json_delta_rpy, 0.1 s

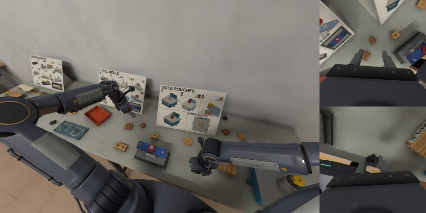R 279 -102 81, 0 0 -100, 40 -92 0, 34. L 456 336 178, 24 -25 -94, -72 -70 0, 58. Base. Camera 50 26 711, 67 21 -71, 30 -95 0

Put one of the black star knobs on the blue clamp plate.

{"right": {"position": {"x": 1.5, "y": 9.8, "z": 5.6}, "rotation": {"roll": 0.0, "pitch": 0.0, "yaw": 3.8}, "grip": 0.00}}
